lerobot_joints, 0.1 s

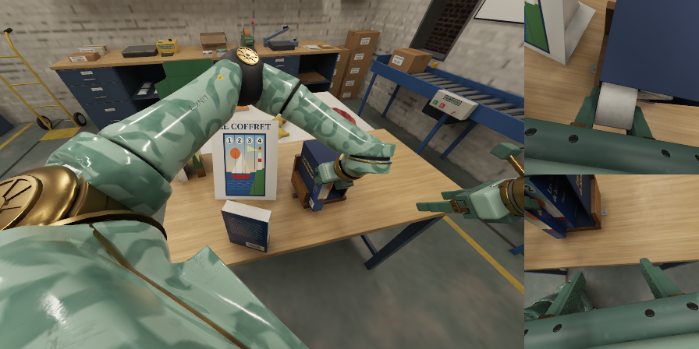R joints 88 36 -87 85 -104 66 -34, 583 -101 221, 27 50 -82, 88 -47 0, 80. L joints 105 17 -119 94 -135 100 101, 523 154 168, 30 40 -86, 80 -60 0, 34. Torso joints 404. Base. Head 41 46. Camera 107 52 582, 53 46 -72, 65 -76 0
{"right_j1.pos": 88.4, "right_j2.pos": 36.1, "right_j3.pos": -86.6, "right_j4.pos": 85.1, "right_j5.pos": -103.8, "right_j6.pos": 65.6, "right_j7.pos": -34.0, "right_grip.pos": 73, "left_j1.pos": 105.5, "left_j2.pos": 17.4, "left_j3.pos": -118.9, "left_j4.pos": 94.0, "left_j5.pos": -135.5, "left_j6.pos": 99.9, "left_j7.pos": 101.1, "left_grip.pos": 31, "t1.pos": 403.8, "forward.pos": 0.0, "left.pos": 0.0, "turn_left.pos": 0.0, "pan.pos": 40.6, "tilt.pos": 45.6}

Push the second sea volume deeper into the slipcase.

{"right_j1.pos": 88.4, "right_j2.pos": 36.2, "right_j3.pos": -86.7, "right_j4.pos": 85.4, "right_j5.pos": -103.9, "right_j6.pos": 65.5, "right_j7.pos": -33.8, "right_grip.pos": 73, "left_j1.pos": 105.8, "left_j2.pos": 16.9, "left_j3.pos": -119.1, "left_j4.pos": 94.5, "left_j5.pos": -135.8, "left_j6.pos": 100.7, "left_j7.pos": 101.8, "left_grip.pos": 22, "t1.pos": 403.9, "forward.pos": 0.0, "left.pos": 0.3, "turn_left.pos": 0.0, "pan.pos": 40.5, "tilt.pos": 45.6}
